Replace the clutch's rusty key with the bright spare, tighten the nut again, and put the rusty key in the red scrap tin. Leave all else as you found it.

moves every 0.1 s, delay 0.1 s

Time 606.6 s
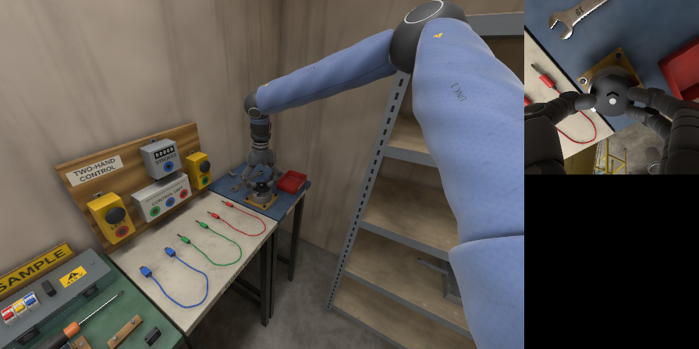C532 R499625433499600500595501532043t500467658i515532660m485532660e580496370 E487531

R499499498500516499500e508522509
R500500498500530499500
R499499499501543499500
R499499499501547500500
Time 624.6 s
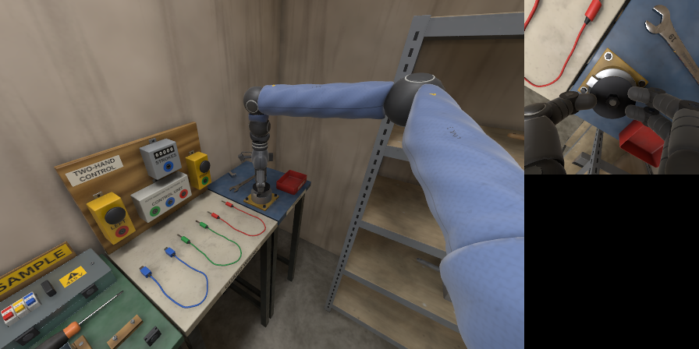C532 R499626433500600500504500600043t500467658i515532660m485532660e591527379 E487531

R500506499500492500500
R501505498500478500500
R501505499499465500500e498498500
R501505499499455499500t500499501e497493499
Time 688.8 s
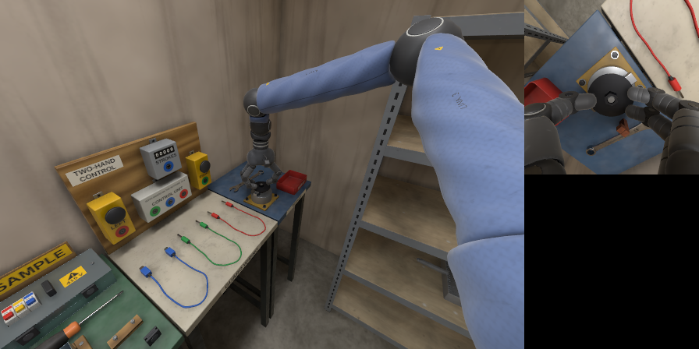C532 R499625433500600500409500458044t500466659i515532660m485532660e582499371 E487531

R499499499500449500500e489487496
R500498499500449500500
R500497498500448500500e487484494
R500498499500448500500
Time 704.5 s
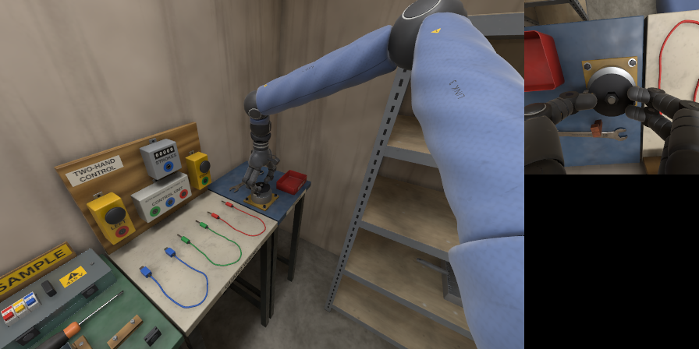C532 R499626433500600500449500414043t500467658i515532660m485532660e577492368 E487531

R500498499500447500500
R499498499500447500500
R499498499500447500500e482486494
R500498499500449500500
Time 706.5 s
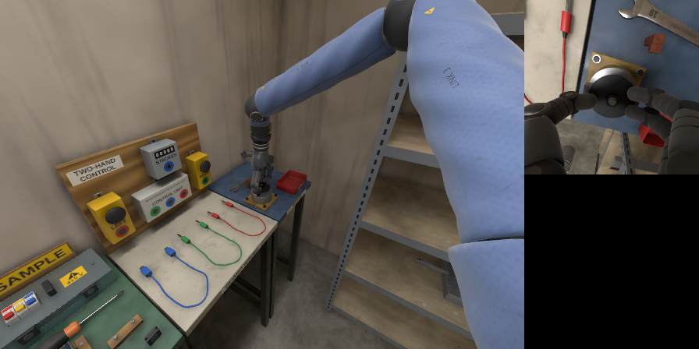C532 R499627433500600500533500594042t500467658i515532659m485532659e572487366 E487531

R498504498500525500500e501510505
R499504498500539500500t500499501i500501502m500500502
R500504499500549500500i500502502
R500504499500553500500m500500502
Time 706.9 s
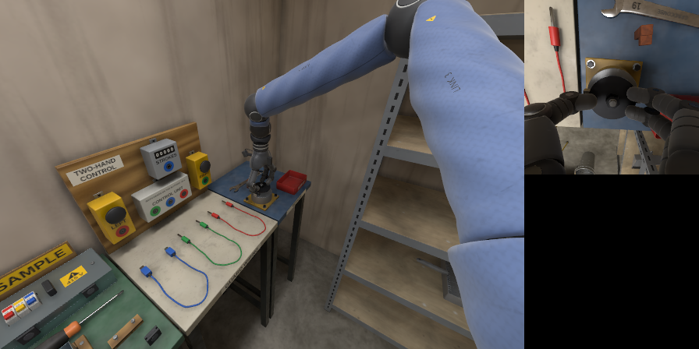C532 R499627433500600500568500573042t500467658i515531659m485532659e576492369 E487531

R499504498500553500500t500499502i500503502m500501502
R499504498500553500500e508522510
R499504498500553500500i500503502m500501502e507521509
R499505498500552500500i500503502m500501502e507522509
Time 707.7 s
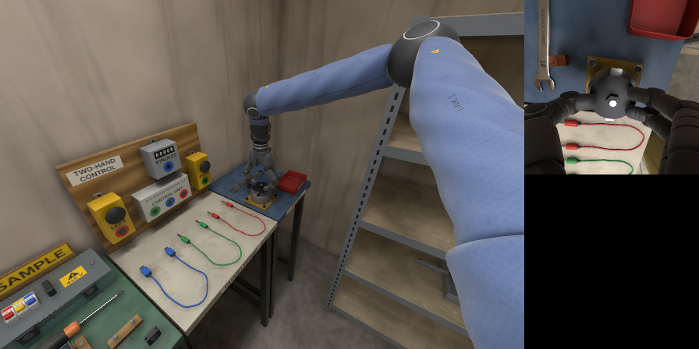C532 R499627434500600500577500436042t500467658i515532660m485532660e584506374 E487531

R499505498500552500500m500501503e506522507
R498505497501552500500i500504503e506521506
R498505498501552500500e505520506
R498505498500552500500m500502502e504519506
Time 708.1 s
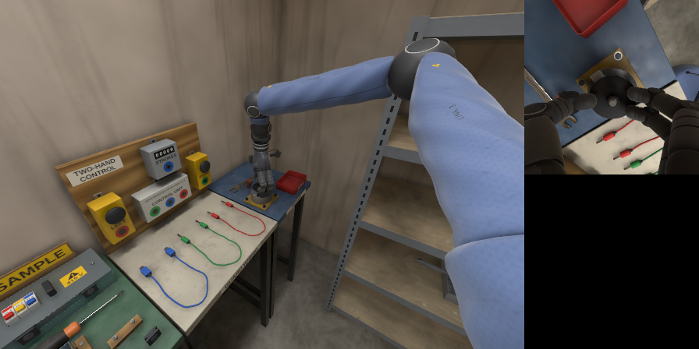C532 R499627434500600500513500401043t500466659i515532660m485531660e587512376 E487531

R499506498500552499500e502519506
R498506498500552499500m500503502e503518505
R498506498500551499500e502519505
R498506498501550500500t500499501i500504502m500504502e503516504
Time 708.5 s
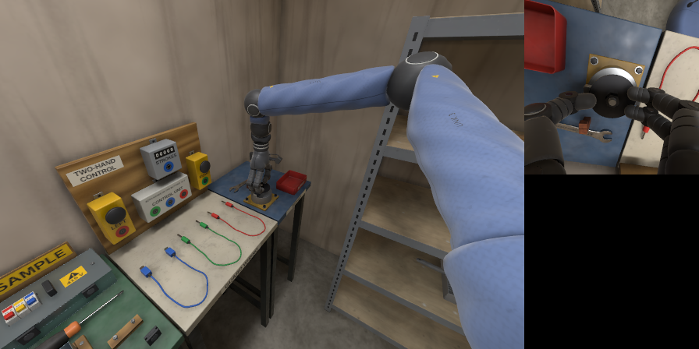C532 R500627434500600500442499419043t500466659i515532660m485531660e589518377 E487531

R498506498501550500500
R499506498500550499500
R499506498500550499500m500504502
R498506498500550499500m500504502e500515504
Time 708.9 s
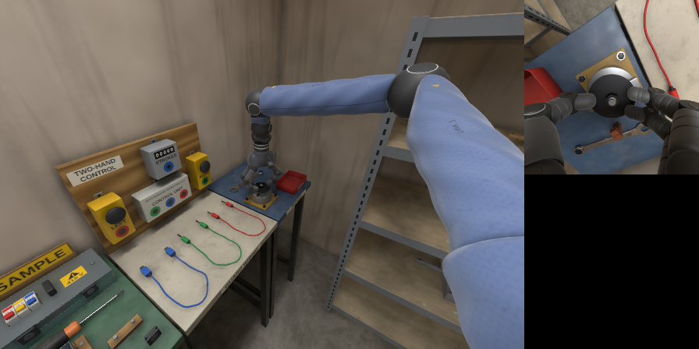C532 R500627434500600500405500468044t500466659i515532660m485531660e590522378 E487531

R498505498500549499500t500500501e500513503
R498506498500547499500m500505502e499512503
R498506497500546499500t500501500i500505502e496500501
R498506498500547499500e497498500
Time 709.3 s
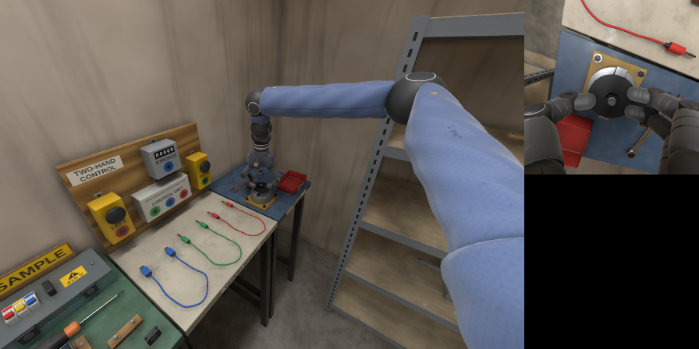C532 R500627434500600500410500544043t500466659i515532660m485531660e591525378 E487531

R498505498500549499500e499507502
R499505498500549500500m500504503e501513503
R499505498500547500500e500512503
R499505498500545499500i500505503e497502501
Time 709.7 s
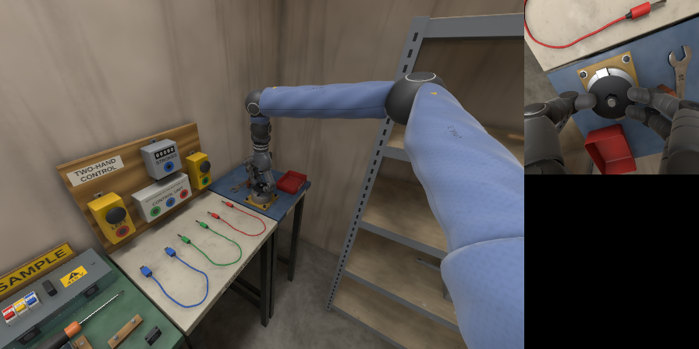C532 R499627433499600500459499591043t500467659i515532660m485533660e592527379 E487531

R499505498499540499500e492487499
R499505498499531500500e491479497
R499505498499518500500e494487498
Rm500502503
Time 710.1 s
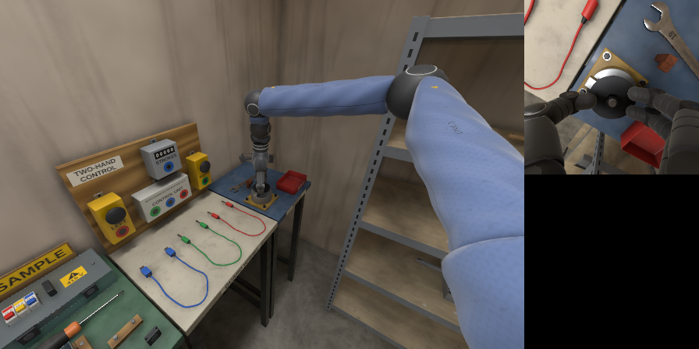C532 R499627433500600501508499600044t500467659i515533660m485534660e589519377 E487531

hold
Rm500501503
R500504499499498500500
R500500500499488500500m500500502e492487498
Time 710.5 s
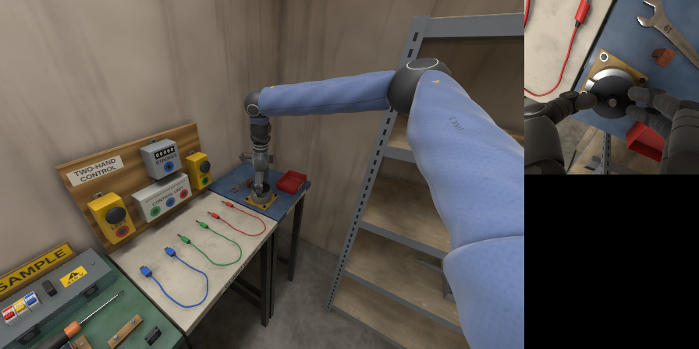C532 R499627433500600501510499599044t500467659i515533660m485534660e589519377 E487531

R500496500499477500500i500503502e490477495
R499495499499464500500e490481496
R499497499499455500500m500500499e492487497
R499498499500451500500i500498499m500499498
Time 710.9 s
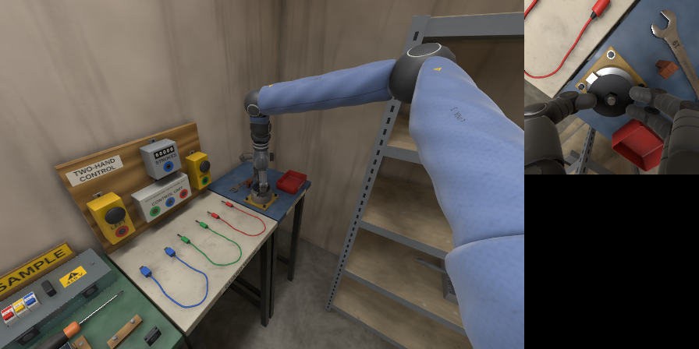C532 R499626433500600500470500595046t500466659i515536662m485534662e586510374 E487531

R499498498500450500500i500497498
R500498498500452500500i500497498m500499499
R500498499500454500500i500498499
R500498499500455500500
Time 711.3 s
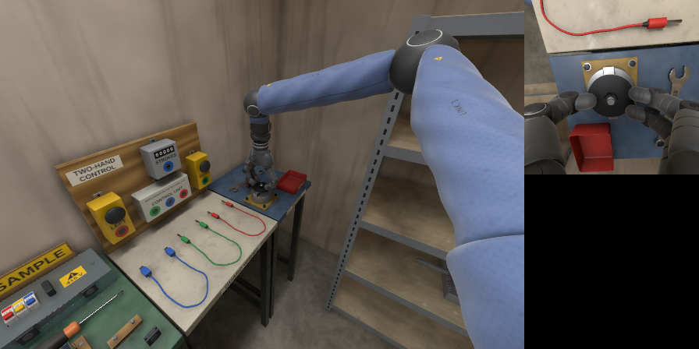C532 R499626433500600500415500552044t500466659i515533660m485532660e585505373 E487531

R499498499500453500500
R499499498499451500500e490488497
R499499499500449500500
R499498499500450500500
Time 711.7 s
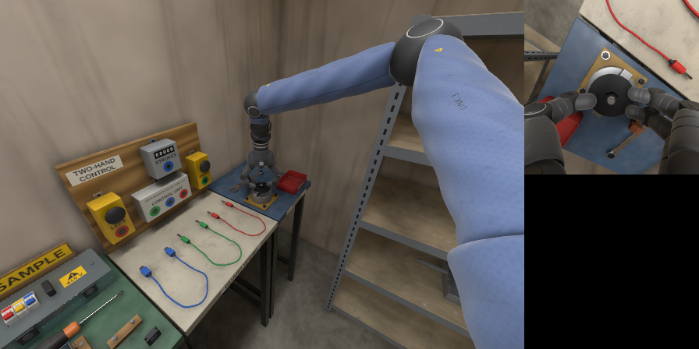C532 R499626433500600500401500484044t500466659i515532660m485532660e582500371 E487531

R500500499500457500500e496500501
R500502500500468500500e499506503
R500505500500482500500
R500506499
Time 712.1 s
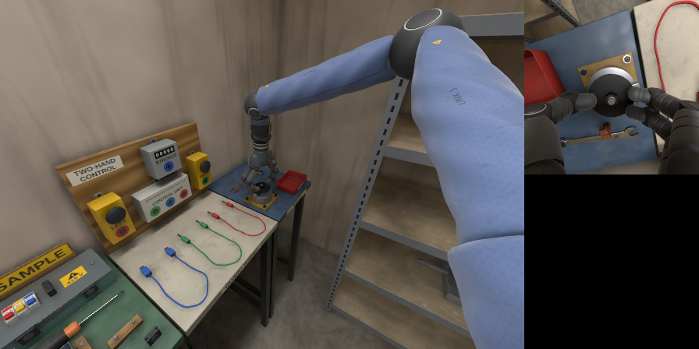C532 R499627433500600500425500434043t500466659i515532660m485532660e581499371 E487531

R500505499500509500500
R500505498500523500500
R500505498500537499500
R500505498500547499500m500501501e506520507
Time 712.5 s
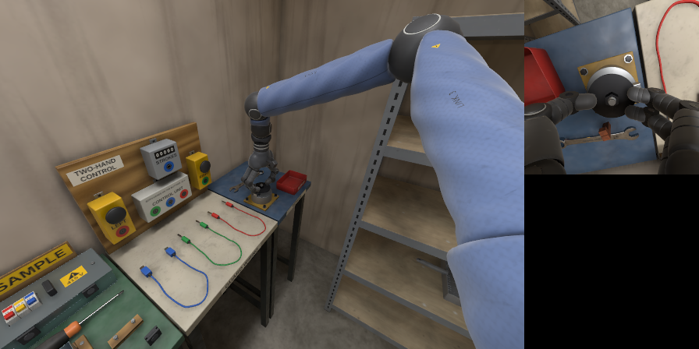C532 R499627434500600500414500449042t500467658i515531659m485532659e583503373 E487531

R500505498500551500500m500501502e507520507
R500505498500551500500i500501502e507521507
R500505497500551499500i500502502e505521507
R499505497500552499500m500502502e505520506
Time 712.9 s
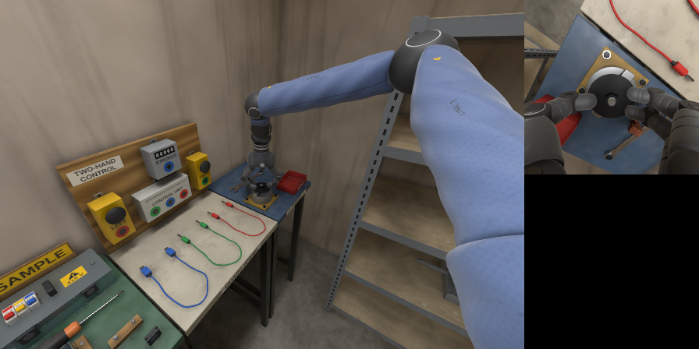C532 R499627434500600500402500518042t500466658i515531659m485531659e586509375 E487531

R499505497500552500500e505520506
R500505498500551500500i500503503m500502503e504519506
R499505497500551499500i500504503e503520506
R499505497500551499500m500503503e502518505
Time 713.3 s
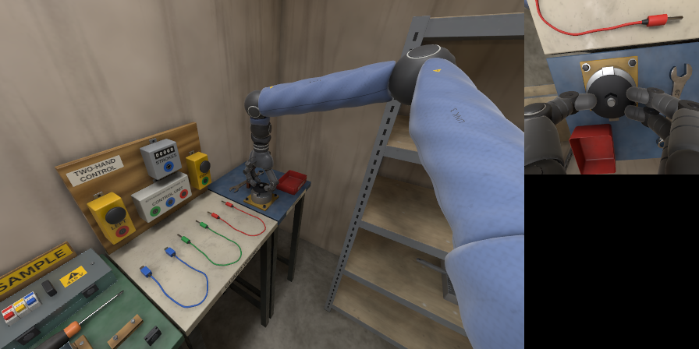C532 R499628434500600500439499580041t500467658i515530659m485531659e588515376 E487531

R500505498499550500500t500499501e502515504
R500505498499542500500i500505503e498504502
R501505498499532499500e494493499
R501505498499519499500i500505503e494494499
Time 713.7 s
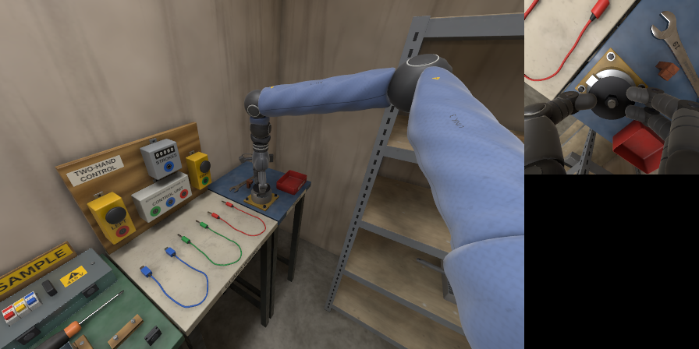C532 R499627433499600500494499600042t500467659i515530660m485532660e589516377 E487531

Ri500506503e498502501
hold
hold
R501496499t500496502i500510504m500505504
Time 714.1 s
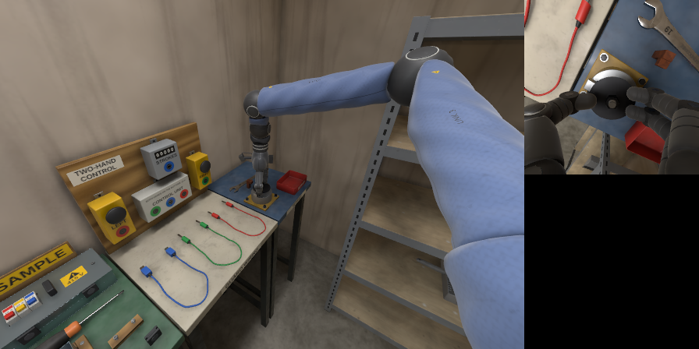C532 R499627433500600500509500600043t500466659i515531660m485533660e587514376 E487531

R501488499499500500500t500491510i500522517m500516517
R500483499500492500500t500480518i500524518m500518518
R500484499500481500500t500481515i500520514m500520514e496487496
R499490498499468500500t500488508i500505504m500509504e493485496
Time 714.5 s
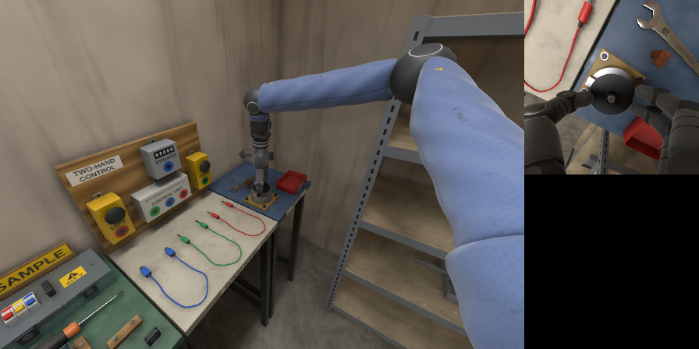C532 R499623433500600500501500600077t500452673i515555677m485550677e587510374 E487531

R499495498499459500500i500498500m500503500
R499498499500454500500i500496499m500499499
R500499499500453500500t500500499e494491498
R500498499500454500500
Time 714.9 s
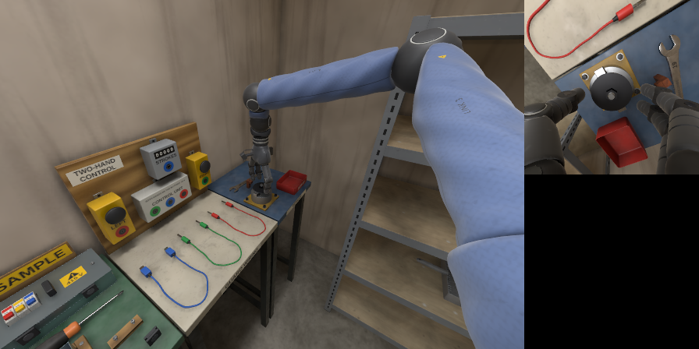C532 R499622433500600500443500582088t500445677i515555678m485555678e585504373 E487531

R500498499500454500500e492488496
R499499499500454500500
R499498499500455500500
R499498498500463500500e498502502
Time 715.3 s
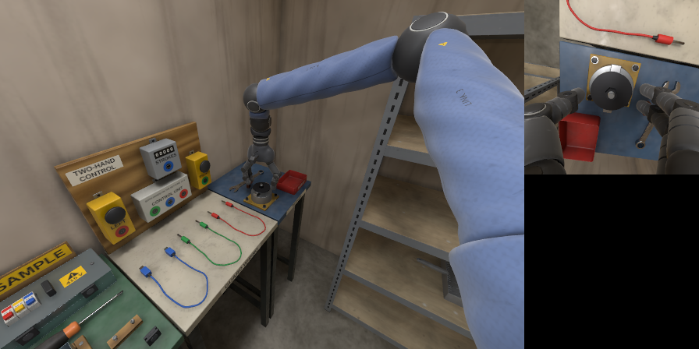C532 R499621433500600500404500528088t500444677i515555678m485554678e582498371 E487531

R500499499500473500500
R500504499500486500500
R499507499
R499509499
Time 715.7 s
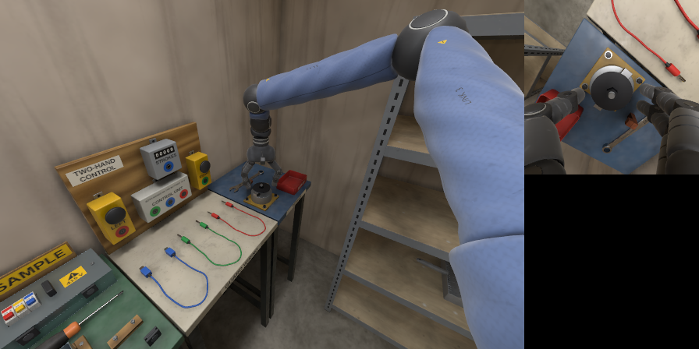C532 R499623433500600500400500495088t500444677i515555678m485554678e582500371 E487531

R499510499500500500500
R500508498
R500504498
hold
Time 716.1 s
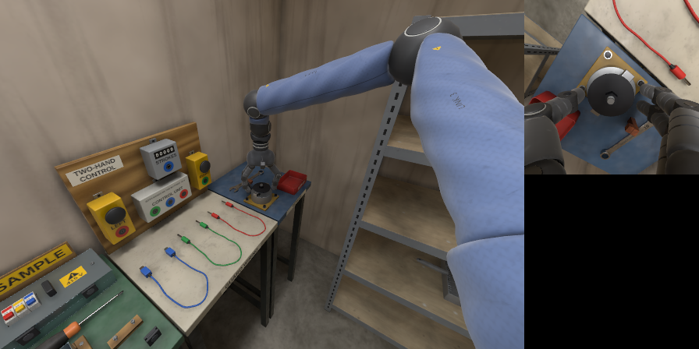C532 R499627433500600499400500495088t500444677i515555678m485554678e583502372 E487531

R499499499
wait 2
Rt500504500i500496500m500496500
R499500499
Rt500504500i500495500m500495500
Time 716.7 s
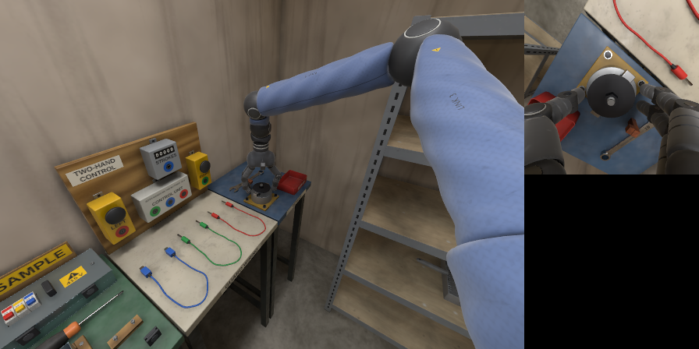C532 R499627433500600500400500495085t500446677i515554678m485553678e583502372 E487531

Rt500505500i500495500m500495500
R500498498t500505499i500495500m500495499
Rt500505497i500495498m500495497
Rt500505495i500495496m500495495
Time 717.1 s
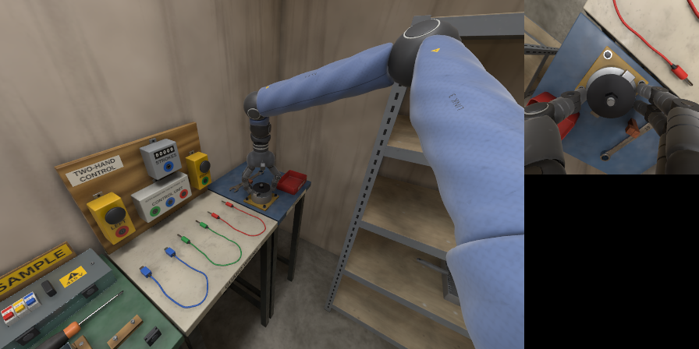C532 R499627433500600500400500495074t500451676i515548678m485547678e583503372 E487531

Rt500499501i500495494m500495493
R498498499501503500500i500495492m500496492
R499498499501507500500t500508499i500496501m500497501
R500498499500512500500t500523494i500490502m500490502
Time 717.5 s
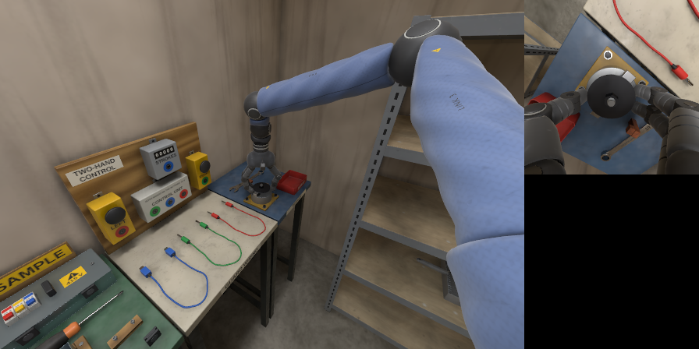C532 R499627433500600500400500498069t500450676i515542671m485542670e583503372 E487531

R500498499500515500500t500534489i500481501m500482501
R498498498500516500500t500535488i500476496m500477496
R498499498500517499500
R498498498500517499500i500476495m500477495
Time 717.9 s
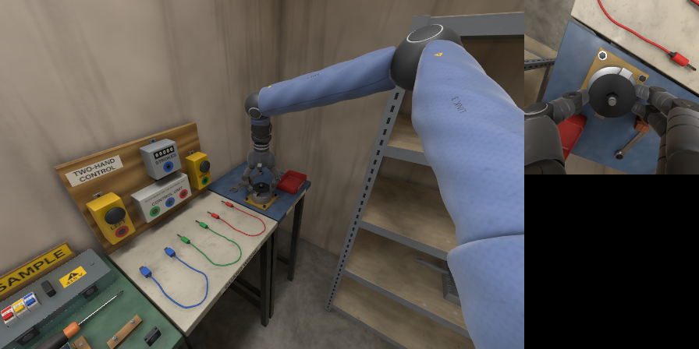C532 R499627433499600500402499519065t500455674i515543675m485542674e585506373 E487531

R497498498500517499500t500533489
R497497498500518499500
R497496498500517500500e498504502
R496495498500513500500
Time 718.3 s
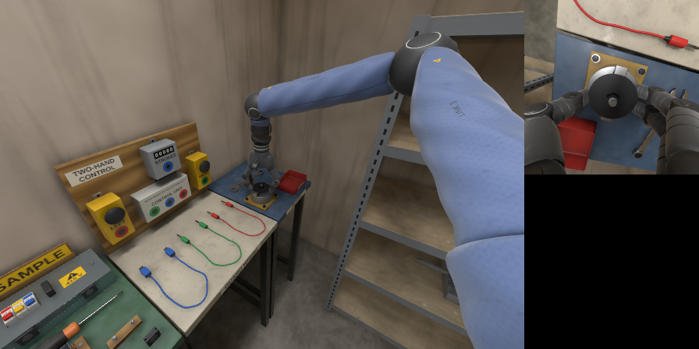C532 R500628433500600500409500542062t500457674i515541675m485541674e585508373 E487531

R496495498500510500500
R499498498500497500500
hold
hold
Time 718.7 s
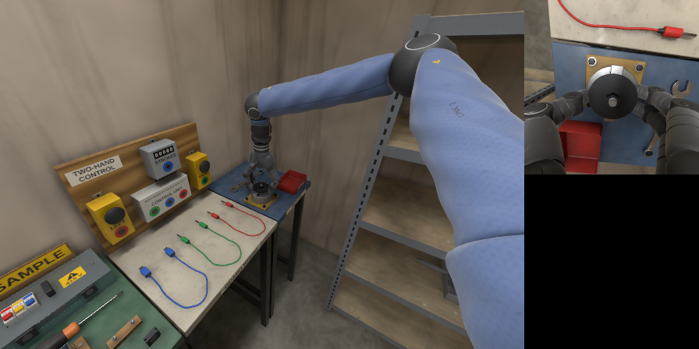C532 R500628433500600499410500544061t500457673i515542675m485540674e586508374 E487531

hold
hold
Rt500517496i500487498m500488498
R498496498t500502500i500499500m500499500
Rt500499502i500501502m500501502
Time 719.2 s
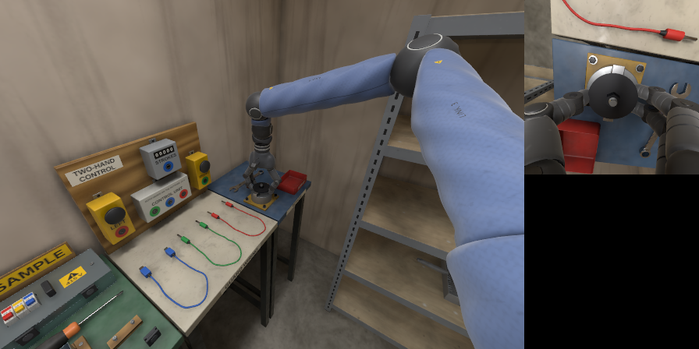C532 R500628433499600500411500545062t500457673i515542675m485540675e586508374 E487531

Rt500498503i500502503m500502503
Rt500498502i500503503m500503503
R499498498t500495501i500506502m500506502
R499497498t500493501i500508501m500509501
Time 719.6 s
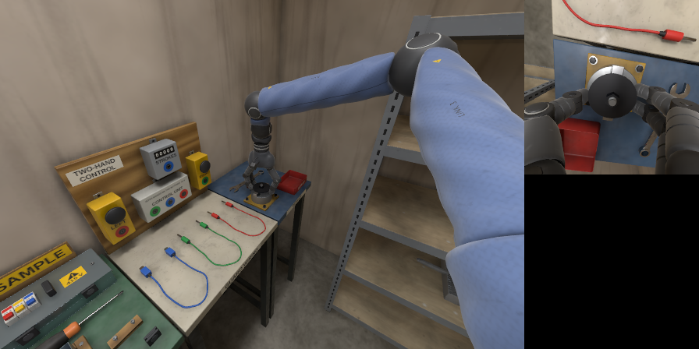C532 R500628433500600500411500545069t500453676i515545678m485544678e585508374 E487531

R498494498i500509500m500510500
R497488498i500504500m500506500
R497484498501500499500t500499500m500502500
R497485498i500499500
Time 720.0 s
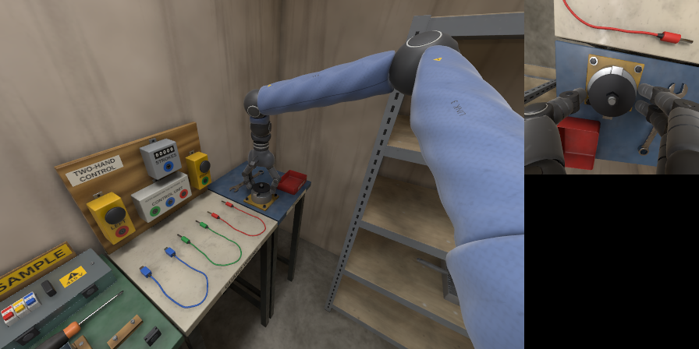C532 R499625433500600500411500545084t500447677i515553678m485553678e585506373 E487531

R498488498m500499500
hold
R499497499
hold
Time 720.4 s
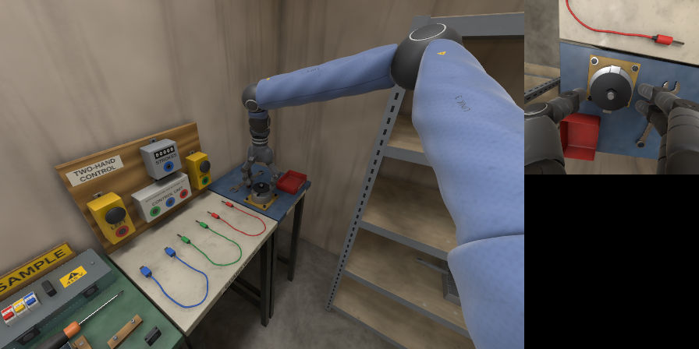C532 R499621433501600500411501545083t500447677i515552678m485552678e585504373 E487531

hold
R499495499500496500500t500504500i500496500m500496500
R498491500500490500500t500511492i500488491m500488491
R496489505500480500500t500512490i500488490m500488490e490491498
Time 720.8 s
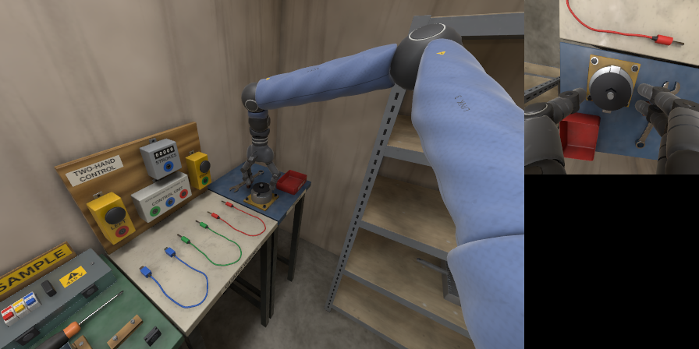C532 R499620433501600500409501541079t500449677i515550678m485550678e584503372 E487531

R493489510500470500500t500511486i500487484m500487484e482486497
R489490516500461500500t500511490i500497498m500497498e473482497
R487492520499456500500t500500501i500500498m500500498e467485498
R485495523499453500500t500501498i500497495m500497495e464490500
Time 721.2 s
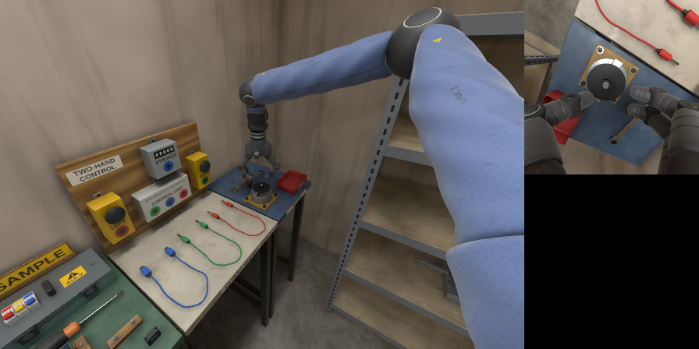C532 R495617439501600500400501495050t500464663i515537666m485537666e574496371 E487531

R484498524500453501500t500498499i500497493m500496493e463494501
R484499524501453501500t500501495i500497495m500496495
R485501523501453500500t500501496i500498499m500498499
R487504520501459500500t500502497
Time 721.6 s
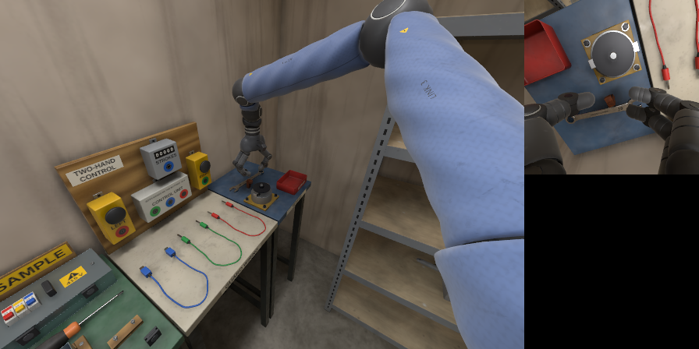C532 R489617449500600499427500432048t500463661i515534660m485533660e559493370 E487531

R489510515501468500500t500502499m500499500e480518509
R493515509501480500500t500503501i500496498m500496498e494527513
R497518504501490500500t500509498i500491496m500491496e502529514
R499514500t500500499i500499500m500499500e505524511
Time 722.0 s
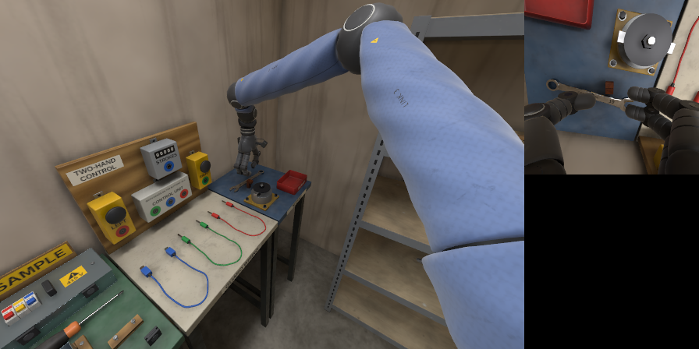C532 R486622455500600500460500408042t500466659i515531660m485531659e555500374 E487531

R499509498t500499499i500503501m500503501e504520508
R499505498t500496501e501515506
R499501498500500500500m500503501
hold
